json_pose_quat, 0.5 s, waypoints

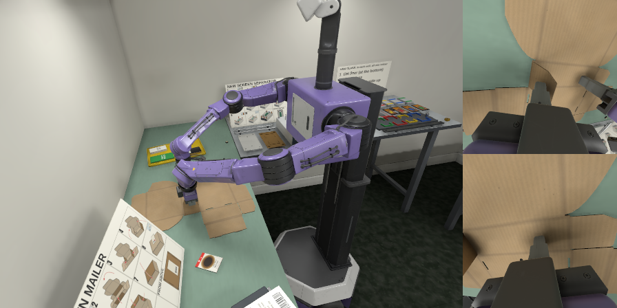R 630 -96 815, -1 13 -99, 9 -99 -13, 0. L 618 71 858, 3 -33 -94, 9 -94 33, 0. Base. Camera 554 898 1555, -12 -85 -51, -98 18 -7
{"right": {"position": [0.630, -0.096, 0.815], "rotation": [0.067, -0.997, -0.046, 0.004], "gripper": 0.000}, "left": {"position": [0.618, 0.071, 0.858], "rotation": [0.167, 0.985, 0.044, 0.005], "gripper": 0.000}, "base": [0.000, 0.000, 0.000]}

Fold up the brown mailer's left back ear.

{"right": {"position": [0.629, -0.094, 0.811], "rotation": [0.072, -0.996, -0.046, 0.002]}, "left": {"position": [0.622, 0.033, 0.819], "rotation": [0.084, 0.995, 0.045, 0.004]}, "base": [0.000, 0.000, 0.001]}
